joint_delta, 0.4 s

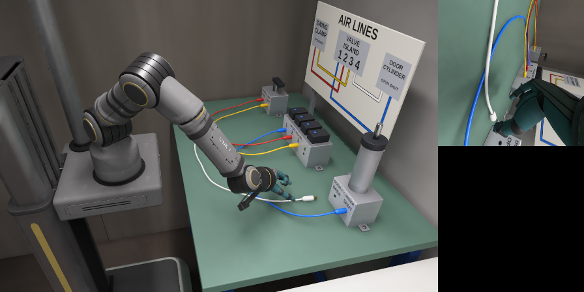R joints 56 42 23 109 -95 -40 -28, 534 -157 45, 76 -21 -62, 27 96 0, 36, tips 12 6 104, 13 73 105, 5 37 62. Torso joints 577. Base. Camera 198 -746 655, 17 80 -58, 98 -21 0

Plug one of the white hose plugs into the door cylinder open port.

R488512491471468489529495t500507500i500494500m500500500 B500500500
